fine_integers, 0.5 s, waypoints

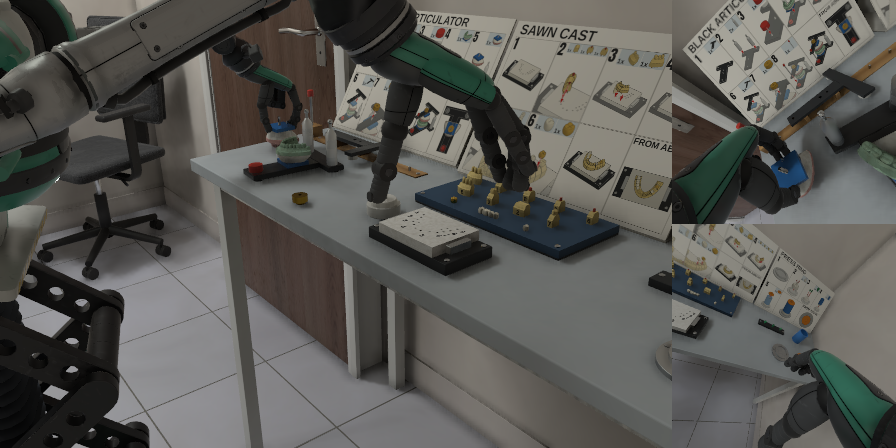R 497 -385 227, 1 0 -100, 100 0 1, 96, tips 15 -12 123, 21 106 124, 4 106 125, -13 107 122, -28 104 102. L 501 515 58, 0 -1 -100, -95 -32 0, 41, tips 15 -18 124, 24 -74 126, 6 -74 125, -10 -40 61, -21 -40 55. Base. Camera 276 -902 428, 21 89 -39, 97 -25 -5
49658,-38466,22681,22198,22105,50,9600,1498,-1205,12306,2109,10565,12424,396,10633,12532,-1253,10668,12163,-2814,10436,10223,50097,51486,5756,25423,-18288,96,4098,1540,-1797,12439,2354,-7393,12566,603,-7398,12546,-960,-4015,6113,-2088,-3984,5527,0,0,0

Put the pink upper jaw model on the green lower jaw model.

49635,-38496,22685,22199,22104,58,9600,1492,-1200,12307,2112,10562,12425,393,10631,12533,-1256,10666,12164,-2816,10434,10224,50065,48221,15280,25197,-18603,128,2615,1636,-3573,12044,2275,-6471,12422,555,-6486,12313,-956,-4106,5732,-2109,-4060,5267,-8,-14,5
